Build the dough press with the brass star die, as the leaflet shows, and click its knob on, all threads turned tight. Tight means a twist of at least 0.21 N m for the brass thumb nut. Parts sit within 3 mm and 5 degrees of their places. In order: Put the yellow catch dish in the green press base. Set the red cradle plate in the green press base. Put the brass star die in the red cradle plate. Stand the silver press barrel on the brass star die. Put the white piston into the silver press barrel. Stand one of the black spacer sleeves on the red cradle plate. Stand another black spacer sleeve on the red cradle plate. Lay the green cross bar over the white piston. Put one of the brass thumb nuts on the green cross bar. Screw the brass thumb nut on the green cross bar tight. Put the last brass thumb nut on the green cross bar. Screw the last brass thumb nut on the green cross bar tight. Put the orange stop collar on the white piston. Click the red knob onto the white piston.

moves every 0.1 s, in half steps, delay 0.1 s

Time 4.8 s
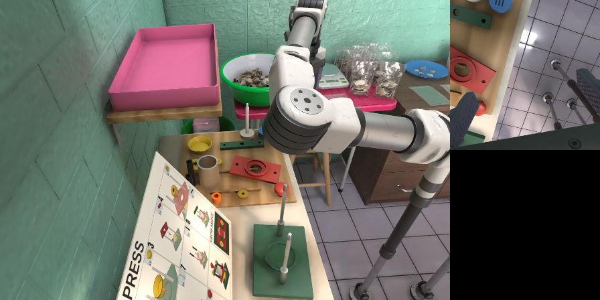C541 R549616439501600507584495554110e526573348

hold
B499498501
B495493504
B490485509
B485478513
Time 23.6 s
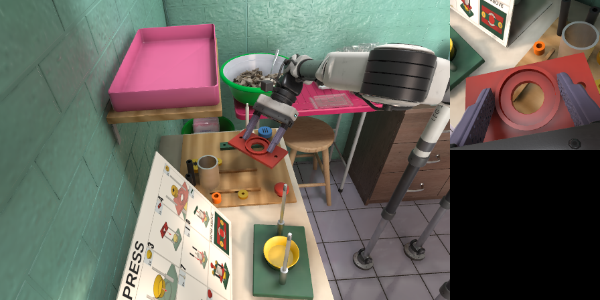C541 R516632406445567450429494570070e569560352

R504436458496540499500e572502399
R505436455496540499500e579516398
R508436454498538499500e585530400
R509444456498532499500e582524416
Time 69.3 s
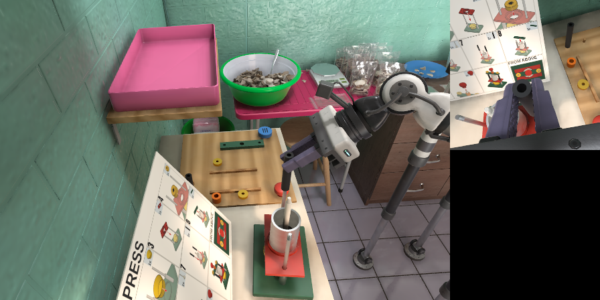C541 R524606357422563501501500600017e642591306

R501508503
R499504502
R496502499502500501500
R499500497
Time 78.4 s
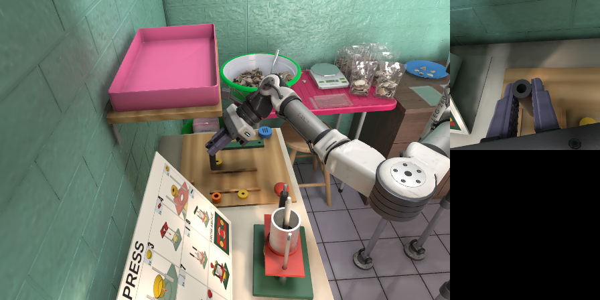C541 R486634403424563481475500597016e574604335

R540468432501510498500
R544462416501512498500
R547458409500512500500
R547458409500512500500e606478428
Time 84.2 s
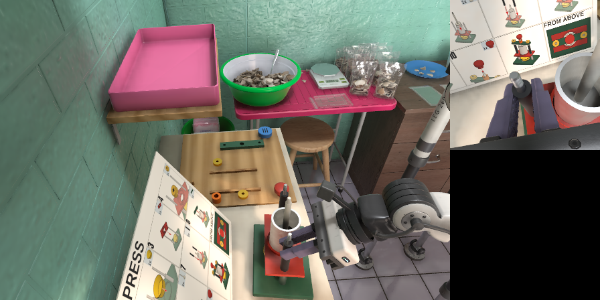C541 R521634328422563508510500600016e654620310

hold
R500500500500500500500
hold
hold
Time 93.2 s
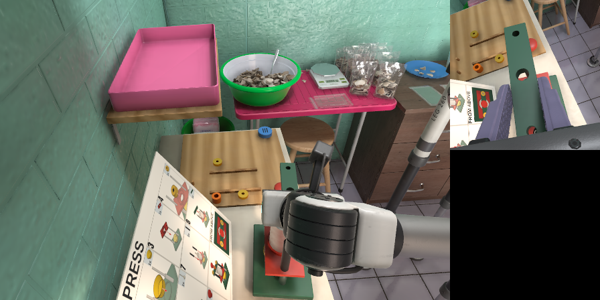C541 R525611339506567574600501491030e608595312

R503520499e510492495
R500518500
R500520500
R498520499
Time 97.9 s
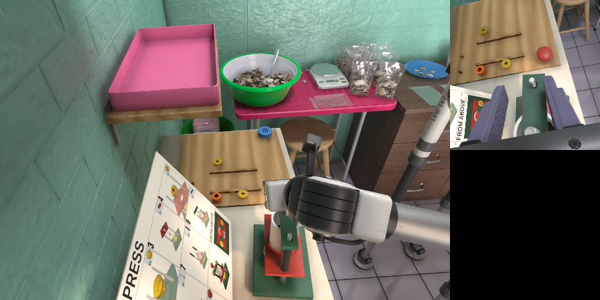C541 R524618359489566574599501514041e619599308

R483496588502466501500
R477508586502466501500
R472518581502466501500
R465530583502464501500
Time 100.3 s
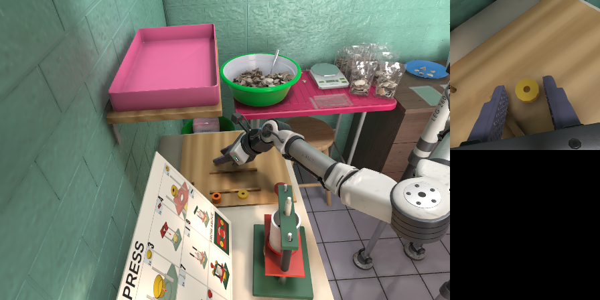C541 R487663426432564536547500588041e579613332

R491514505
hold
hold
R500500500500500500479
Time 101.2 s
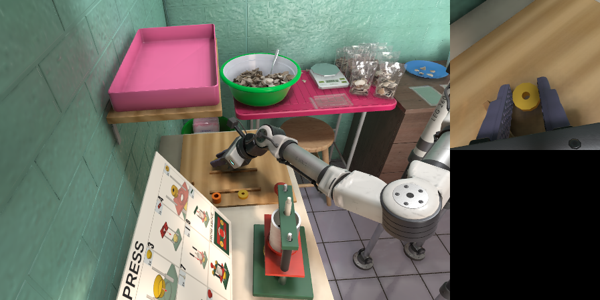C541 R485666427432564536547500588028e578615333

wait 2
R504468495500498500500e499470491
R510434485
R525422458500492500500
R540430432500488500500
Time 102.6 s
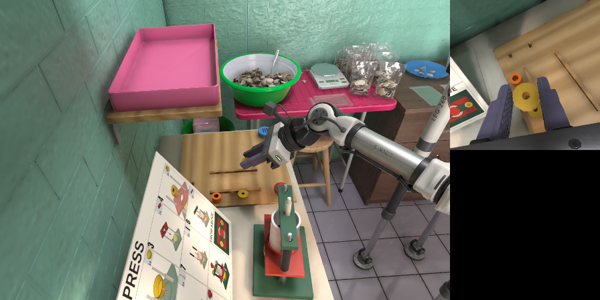C541 R509631387426564518523500597028e614592309

R552444411500486500500e602454480
R552444413500486500500e601460488
R547450420500486500500e595464494
R540458432500488500500
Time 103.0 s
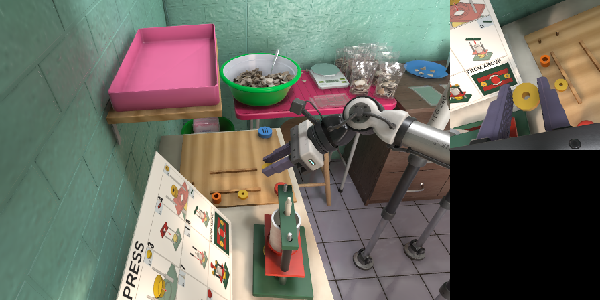C541 R520620369424564510514500599028e636583306

R527470453500490500500
R516480470
R508490484
R506494490500498500500
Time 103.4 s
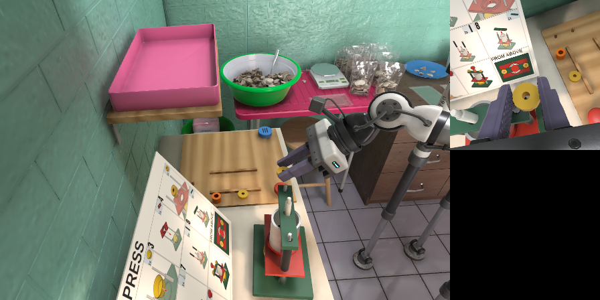C541 R524615362424564507509500600028e644580307

R502496494
R501498498
hold
hold
R498504488
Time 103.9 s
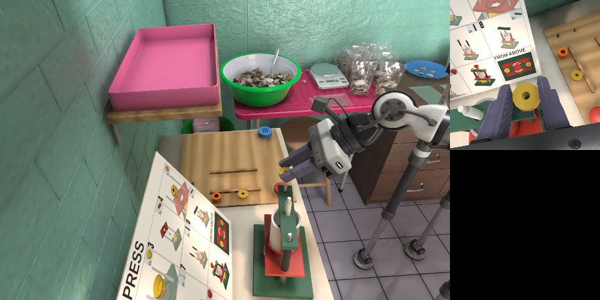C541 R525615361424564506508500600028e645580307

R498508478
R497512480
R499512491
R499510497
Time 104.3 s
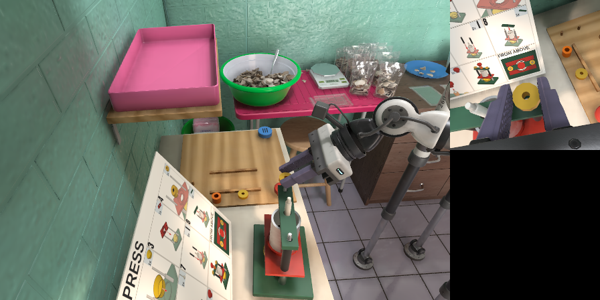C541 R524617358424564507508500600028e647582307

R500510500
R500510500
R500512500
R500512500
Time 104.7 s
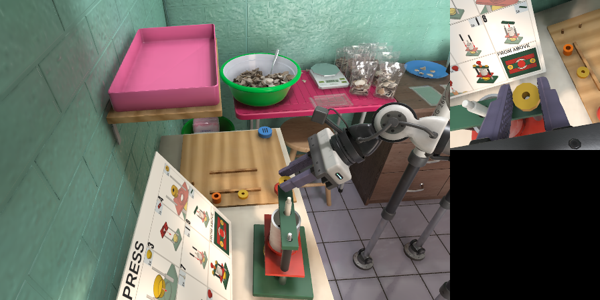C541 R524619358424564506508500600028e647584306

R500514500
R500510500
hold
R500502500502500501500
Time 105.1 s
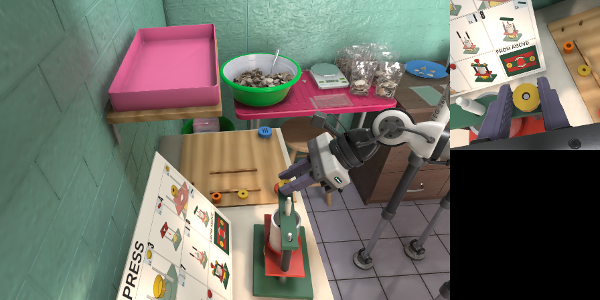C541 R524621358423564506508500600028e647585306

hold
hold
R500502500501500498514
hold
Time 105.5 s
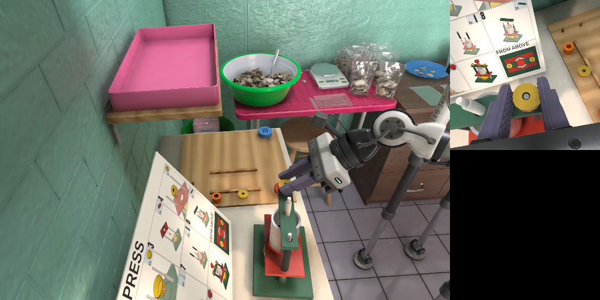C541 R524621358423564507508500600028e647585306

hold
hold
R500502500500500500500
hold
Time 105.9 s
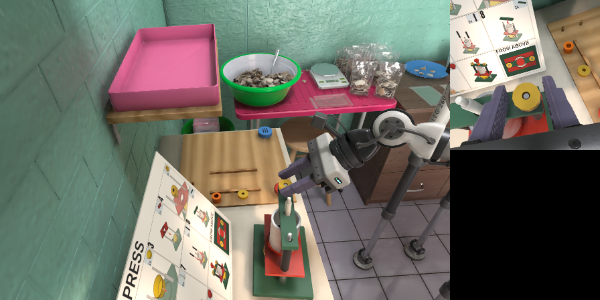C541 R524621358423564507508500600042e647585306

R500500500501498498500
R500500500501492486500
R500500500500484472500
R501500498501480466500e442432511
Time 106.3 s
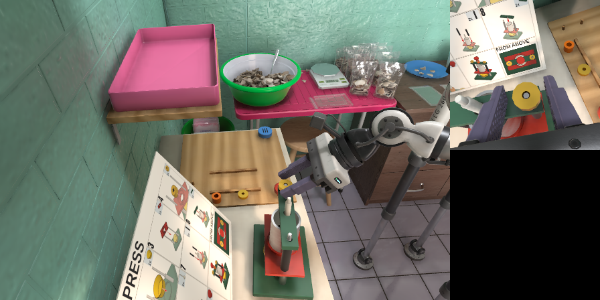C541 R524621357428569504504499600042e642580307

R503500499501480466500
R503500499501480466500
R504500500502480467500
R504502500505480465500
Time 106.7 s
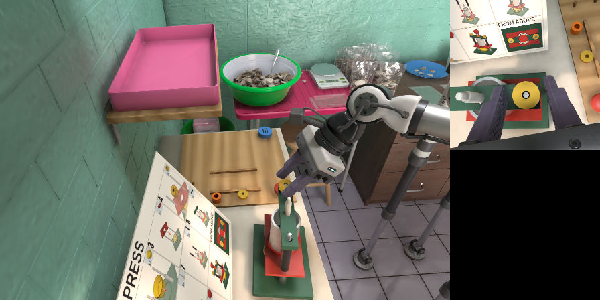C541 R525621357447584496489499599042e630568310

R504502500505480465500
R502504501507480466500
R502504501509480467500
R504504501511480466500
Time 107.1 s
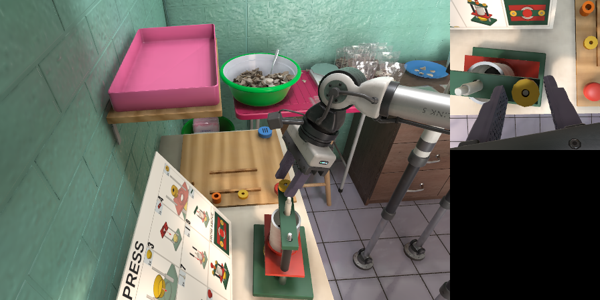C541 R525622357470595494475498597042e619563314

R504504501511480466500
R504504501511480468500
R504504501510480470500
R502502501505482481500
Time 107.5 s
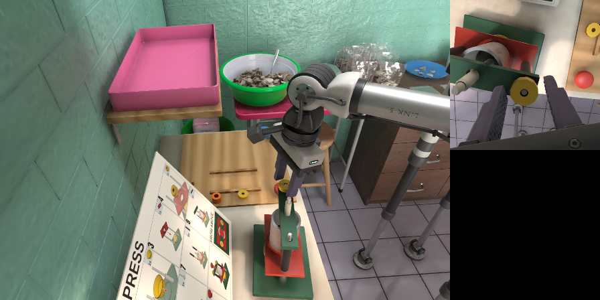C541 R526623357494600499460498592042e610563317

R500500500503486493500e487512501
R501500498500492500500
hold
hold
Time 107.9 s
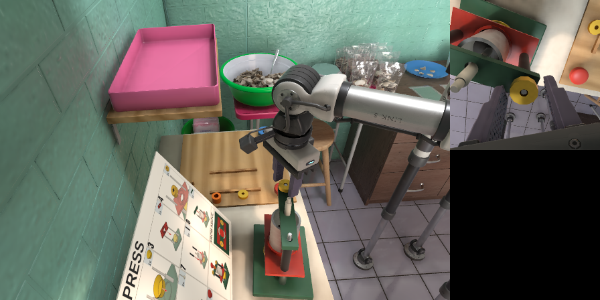C541 R527623357500600501453499588042e608564317

hold
hold
R500502500500500500481
hold
hold
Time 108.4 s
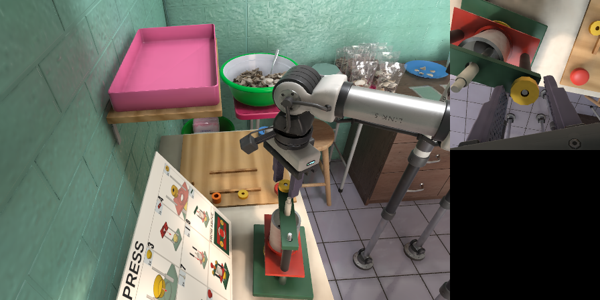C541 R527623357500600501453499588042e608564317

hold
hold
hold
R499500502500508500500
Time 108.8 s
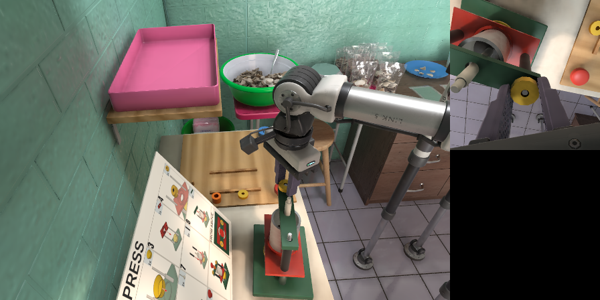C541 R527623357500600501453499588029e608564317

R500500500500546500500
R500500500500588500490
R500500500500612500500
R499500502500616500500
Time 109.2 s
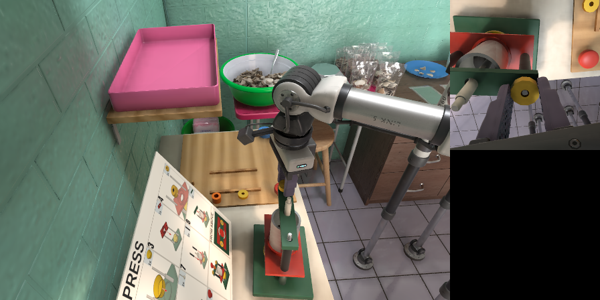C541 R527623357500600500503500600029e608568316

R499500502502616501500
R499500502502616501500
R499500502502616501500
R499500502502616501500
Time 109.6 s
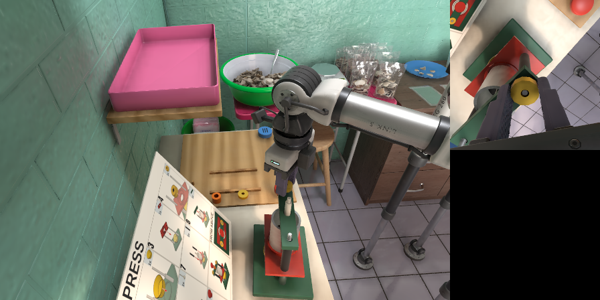C541 R527623357500600500576500565029e606574315

R499500502502618501500
R499500502502618501500
R499500502502616501500
R499500502502616501500
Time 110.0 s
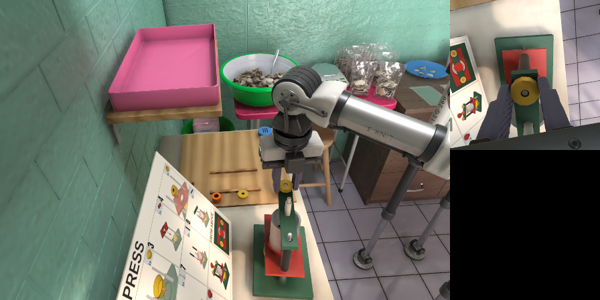C541 R526624357500600500599500487029e605579314

R499500502502616501500e503498499
R499500502502616501500e504490500
R500500500502616501500
R500500500502618501500
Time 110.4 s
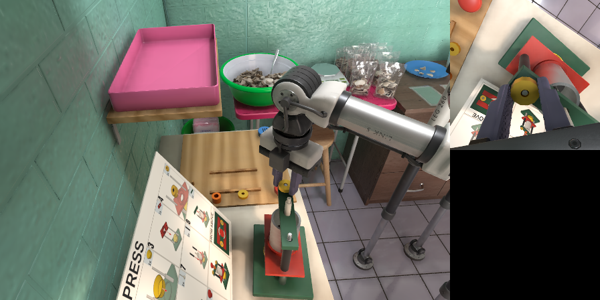C541 R526624357500600500557500418029e605579314

R499500502502618501500
R499500502502610501500
R500500500502572501500
R500500500502534501510
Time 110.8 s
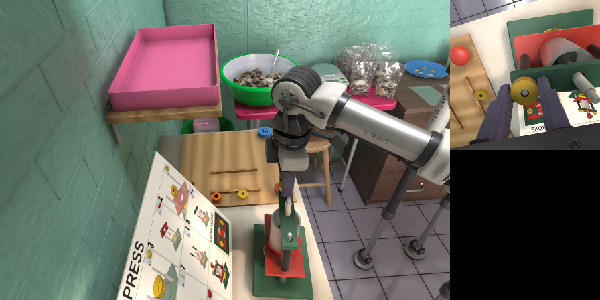C541 R526624357500600500489500401029e604582314

R500500500502510501508
hold
hold
hold
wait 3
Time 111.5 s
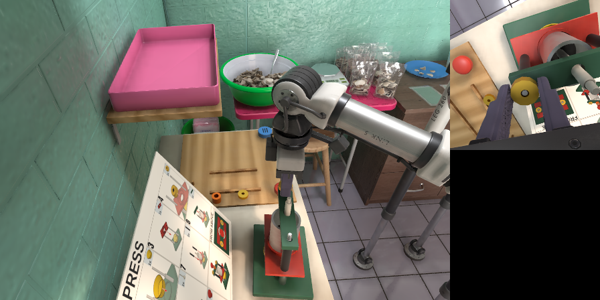C541 R526624357500600500484500401029e604583314

hold
hold
hold
hold
R500500500500454500500
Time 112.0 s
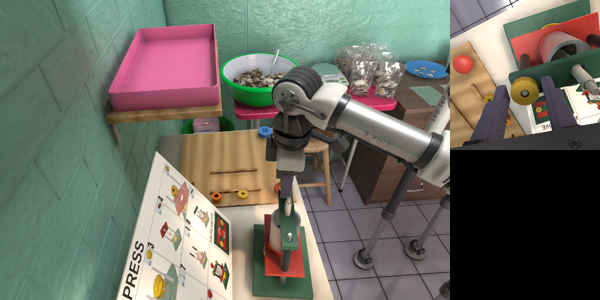C541 R526624357500600501484501401037e605583314

R500500500500408500500
R500498500501386498500
R500500500501384498500
R500500500500382500500
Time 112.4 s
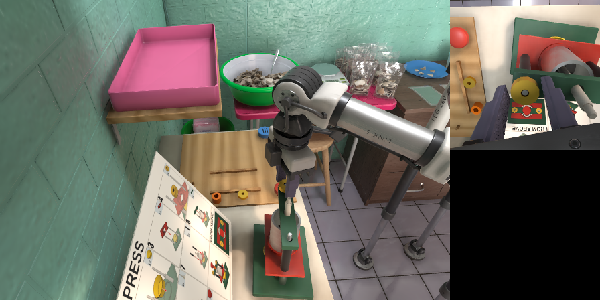C541 R526623357500600501545501411037e605579314

R502500501498384499500
R500500500500384500500
R500500500500384500500
R500500500500384500500
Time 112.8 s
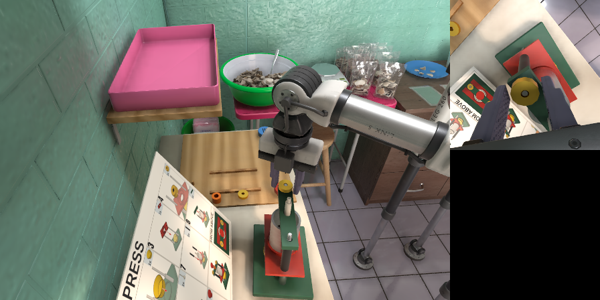C541 R526624357499600501597501474037e607574314

R500500500501384498500
R499500502501382498500
R500500500500382500500
R500500500498384499500
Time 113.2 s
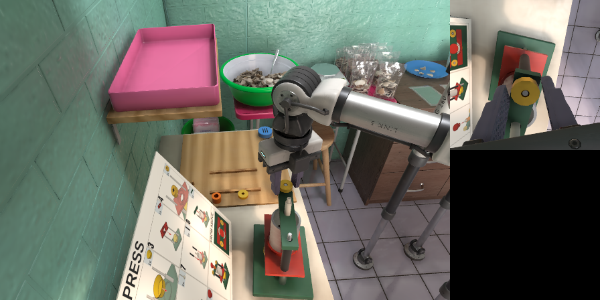C541 R526624358500600501584499555037e607569316

R500500500500384500500
R500500500500384500500
R500500500500384500500e502496501
R500500500498384499500e498504499
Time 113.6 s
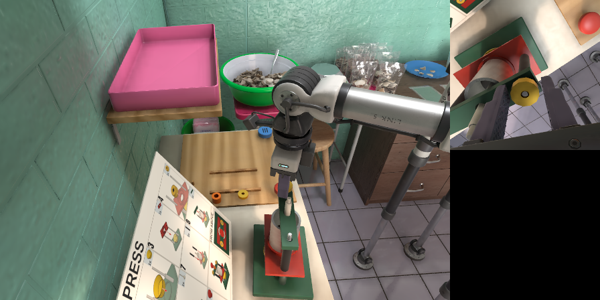C541 R526624357500600501516499599037e608564317

R500500500500384500500e497512497
R500498500500384500500e499508497
R500500500500384500500
R500500500501384498500e500500500
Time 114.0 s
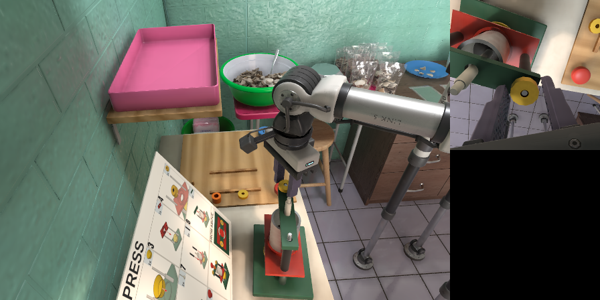C541 R526623357500600501438499578037e608565317

R500500500501384498500e500502500
R500502500498384499500
R500500500498384499500e500498500
R500498500500384500500e499506497
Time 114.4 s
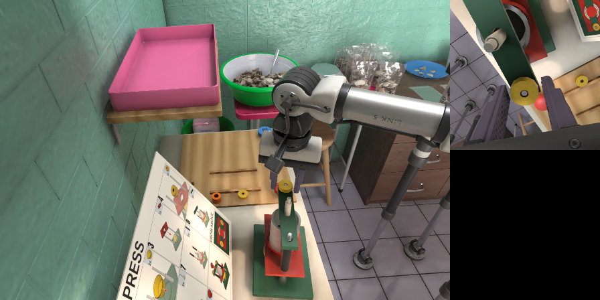C541 R526624357500600500400500506037e608564317

R500500500500390500500
R500500500501422498500
R500500500500460500500
R500500500500484500500
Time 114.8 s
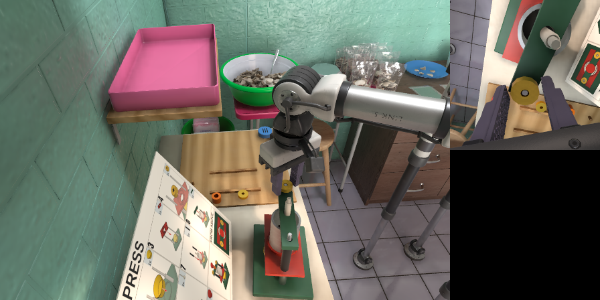C541 R526623357500600501417500444037e609562318

hold
hold
R500500500500502500486
hold
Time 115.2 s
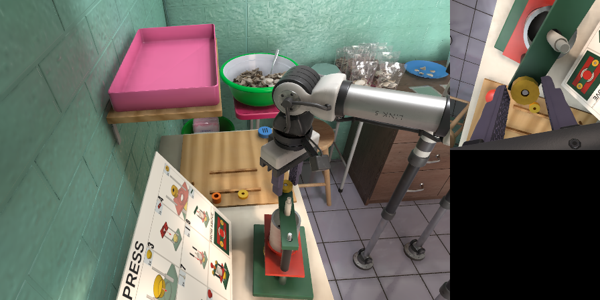C541 R526623357500600501419500441037e609562318

hold
hold
hold
hold
R500500500500546500490
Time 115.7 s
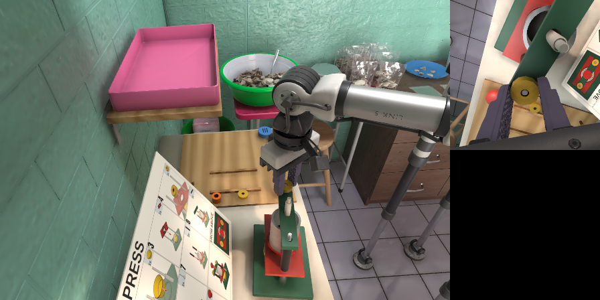C541 R526623357500600501419500441029e609562318

R500500500500592500500
R500500500500614500500
R500500500500616500500
R500500500502618501500
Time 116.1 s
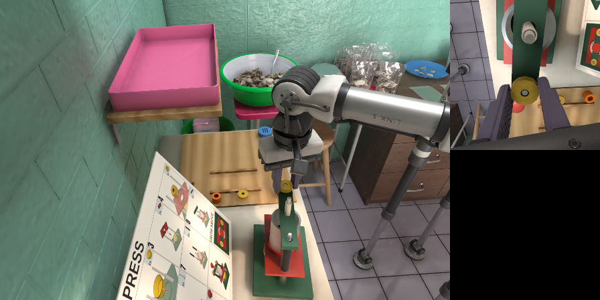C541 R526624357500600500400500500029e608567316

R500500500502618501500
R500500500502616501500
R498500499501616503500e494534493
R498500499501616503500
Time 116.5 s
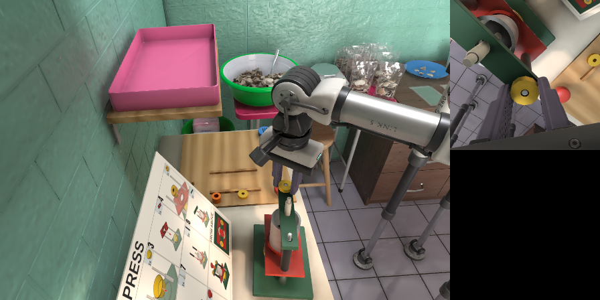C541 R527624357500600500433500574029e606573315

R498500499502616501500
R498500499502616501500
R497500501504616501500
R497500501504616501500
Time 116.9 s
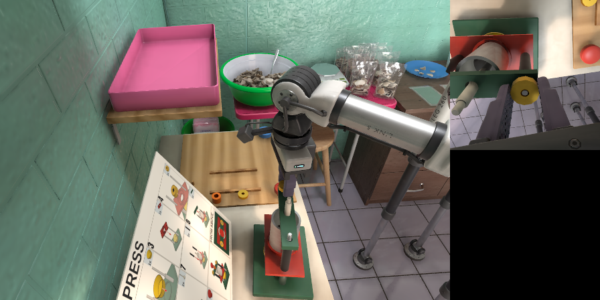C541 R527624357500600500510500600029e605578314

R497500501504616501500
R497500501502618501500e504492500
R499500502502618501500
R499500502502616501500
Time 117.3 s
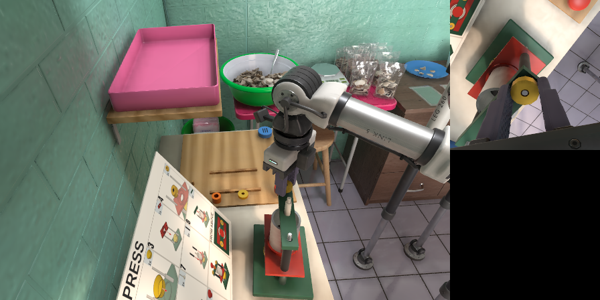C541 R527624357500600500581500559029e605579314

R499500502502616501500
R499500502502616501500e502492501
R499500502502616501500e504484501
R499500502502616501500
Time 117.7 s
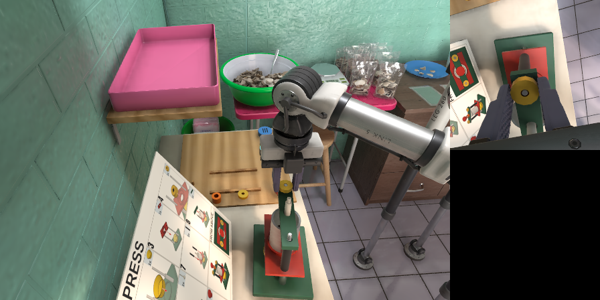C541 R526624357500600500598500480029e606579314

R499500502502618501500
R499500502502618501500e500500500
R499500502502616501500e502490501
R499500502502616501500
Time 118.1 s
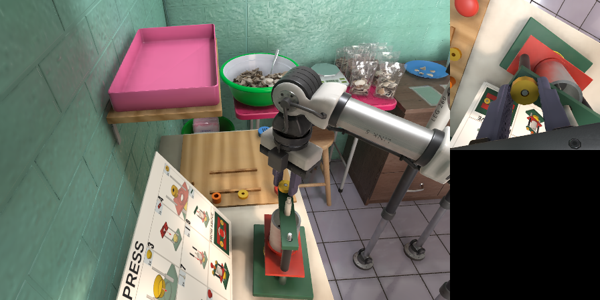C541 R526624357500600500551500414029e605579314

R500500500502610501500
R500500500502576501500
R500500500502538501510
R500500500502514501508
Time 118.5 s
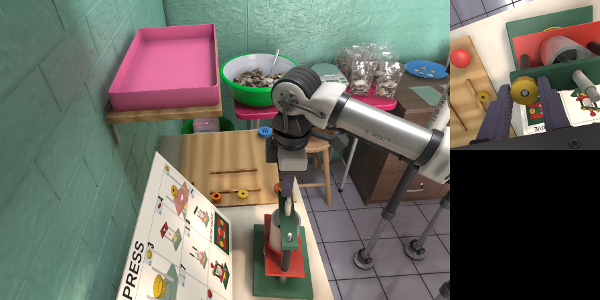C541 R526624357500600500489500401029e605581314

hold
hold
hold
hold
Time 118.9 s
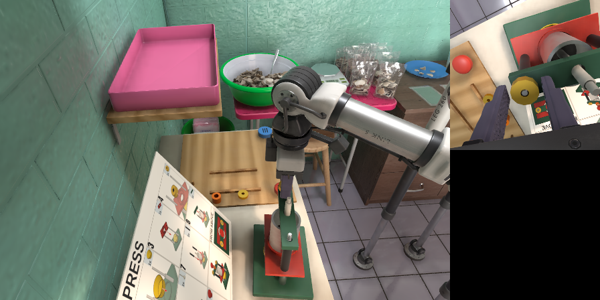C541 R526624357500600501485500401037e605581314

hold
hold
R500500500500454500500
R500500500500406500500
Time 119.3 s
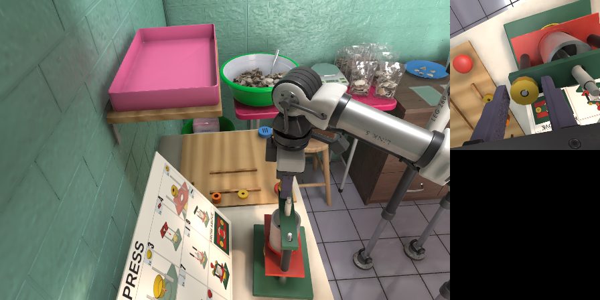C541 R526624357500600501496501400037e605581314

R502500501498384499500
R500500500499384497500
R499500502501384498500
R500500500500384500500
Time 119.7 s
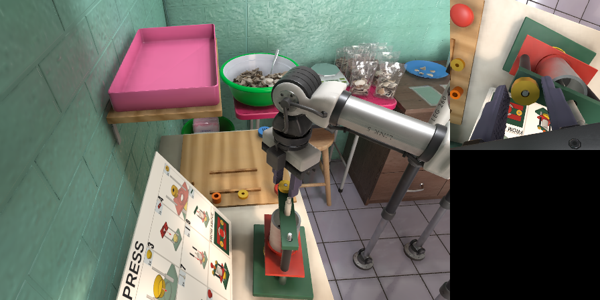C541 R526624357500600501572500430037e606576314

R500498500500384500500
R500500500500384500500
R500500500500384500500
R500500500500384500500
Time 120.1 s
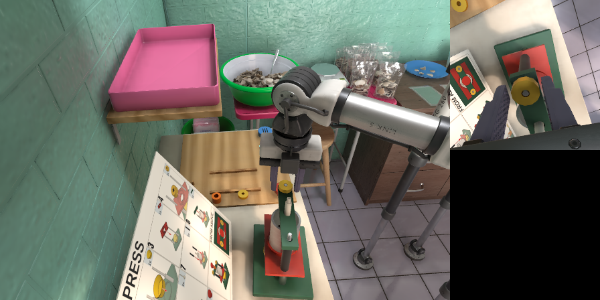C541 R526624357500600501600500506037e607571315

R500500500500384500500
R500500500501384498500
R500500500501384498500
R500500500498384499500e501492503
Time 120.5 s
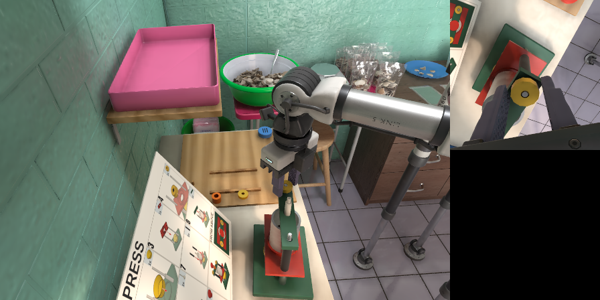C541 R526624357500600501563499578037e608565317

R500500500498384499500
R500500500500384500500e501502498
R500498500500382500500e501504498
R502500501500382500500
